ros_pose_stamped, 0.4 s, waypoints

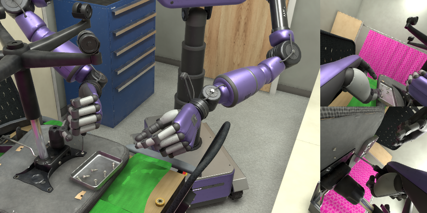R 595 -739 906, 54 -84 7, 84 53 -3, 0, tips 61 113 179, 37 73 111, 9 70 111, -18 66 103, -39 65 96. L 657 -450 837, -8 -91 -41, -97 17 -19, 24, tips 26 -47 218, 36 -117 220, 4 -76 130, -17 -70 115, -37 -68 104. Camera 1647 -705 1605, -81 26 -52, 29 96 2
right_pose: {position: {x: 0.5952, y: -0.7387, z: 0.9064}, orientation: {x: 0.317, y: 0.603, z: -0.363, w: 0.636}}
right_gripper: {position: 0.0000}
right_thumb: {thumb_x: 0.0613, thumb_y: 0.1135, thumb_z: 0.1786}
right_index: {index_x: 0.0365, index_y: 0.0734, index_z: 0.1109}
right_middle: {middle_x: 0.0094, middle_y: 0.0705, middle_z: 0.1115}
right_ring: {ring_x: -0.0175, ring_y: 0.0663, ring_z: 0.1026}
right_little: {little_x: -0.0385, little_y: 0.0651, little_z: 0.0956}
left_pose: {position: {x: 0.6571, y: -0.4498, z: 0.8373}, orientation: {x: 0.500, y: -0.675, z: 0.407, w: 0.359}}
left_gripper: {position: 0.0238}
left_thumb: {thumb_x: 0.0263, thumb_y: -0.0468, thumb_z: 0.2180}
left_index: {index_x: 0.0355, index_y: -0.1171, index_z: 0.2197}
left_middle: {middle_x: 0.0036, middle_y: -0.0763, middle_z: 0.1295}
left_ring: {ring_x: -0.0171, ring_y: -0.0703, ring_z: 0.1155}
left_little: {little_x: -0.0373, little_y: -0.0680, little_z: 0.1044}

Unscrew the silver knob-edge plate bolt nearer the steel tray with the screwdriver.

right_pose: {position: {x: 0.5956, y: -0.7383, z: 0.9073}, orientation: {x: 0.317, y: 0.602, z: -0.364, w: 0.636}}
right_thumb: {thumb_x: 0.0606, thumb_y: 0.1146, thumb_z: 0.1780}
right_index: {index_x: 0.0358, index_y: 0.0734, index_z: 0.1109}
right_middle: {middle_x: 0.0094, middle_y: 0.0711, middle_z: 0.1110}
right_ring: {ring_x: -0.0176, ring_y: 0.0664, ring_z: 0.1022}
right_little: {little_x: -0.0379, little_y: 0.0660, little_z: 0.0950}
left_gripper: {position: 0.0239}
left_thumb: {thumb_x: 0.0264, thumb_y: -0.0468, thumb_z: 0.2180}
left_index: {index_x: 0.0335, index_y: -0.1174, index_z: 0.2196}
left_middle: {middle_x: 0.0032, middle_y: -0.0765, middle_z: 0.1298}
left_ring: {ring_x: -0.0172, ring_y: -0.0704, ring_z: 0.1152}
left_little: {little_x: -0.0370, little_y: -0.0684, little_z: 0.1039}
